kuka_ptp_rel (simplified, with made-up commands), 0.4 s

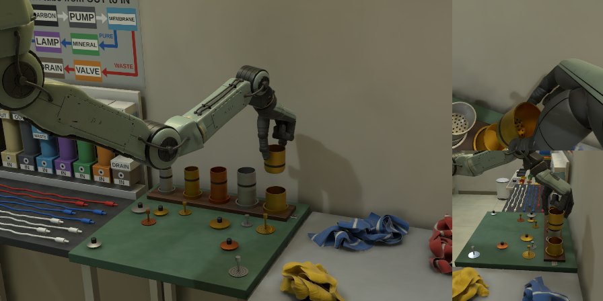R joints 5 50 60 4 -73 -6, 867 -33 200, -1 0 -100, 100 2 -1, 35, tips 19 20 149, 20 93 150, 8 54 76, -13 51 67. Torso joints 672. Base. Camera -595 -1107 895, 71 61 -36, 64 -77 -4

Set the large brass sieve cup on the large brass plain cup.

PTP_REL {A1 0.20, A2 -0.82, A3 -6.45, A4 0.32, A5 7.24, A6 -0.69}
GRIP(19.1)
